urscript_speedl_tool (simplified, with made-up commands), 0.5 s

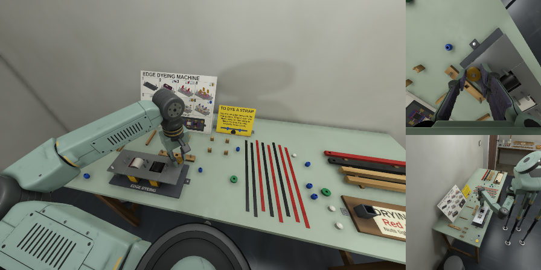R -94 456 336, 0 100 0, -81 0 -58, 29. Base. Camera 551, 0 70 72, 100 0 0

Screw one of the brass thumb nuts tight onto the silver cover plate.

speedl(in_tool([0.001, -0.001, 0.000, 0.00, 0.00, 1.87]), a=5)
rq_move(255)
set_base([0.000, 0.000, 0.000])
